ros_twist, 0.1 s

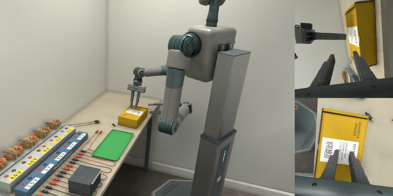R 518 122 112, -5 20 -98, 91 42 4, 28. L 369 98 143, 89 41 -22, -20 -9 -98, 50. Base. Camera -668 1283 860, 62 -69 -38, -72 -69 7

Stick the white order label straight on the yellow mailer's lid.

right_twist: {linear: {x: -0.030, y: -0.016, z: -0.080}, angular: {x: 0.00, y: 0.00, z: 0.00}}
right_gripper: {position: 0.028}
left_twist: {linear: {x: 0.000, y: -0.003, z: 0.000}, angular: {x: 0.00, y: 0.00, z: 0.00}}
left_gripper: {position: 0.050}
cmd_vel: {linear: {x: 0.000, y: 0.000}, angular: {z: 0.00}}
